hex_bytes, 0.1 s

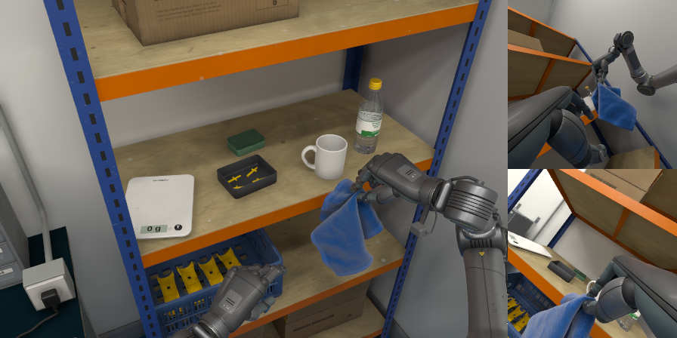R 221 639 735, -39 79 48, -51 -62 60, 0, tips 19 42 149, 19 63 150, 7 53 75, -12 51 67, -26 49 60. L 34 788 592, 53 57 63, -35 82 -44, 35, tips 18 -19 148, 18 -92 149, 7 -52 89, -12 -48 79, -25 -46 71. Camera 1682, -1 62 79, 100 2 0

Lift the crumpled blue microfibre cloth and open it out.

82588D72F7D0809804FEE800800800800800800800800800800800800800800800800800800800800800B0B800800800800800800800800800800800800800800800
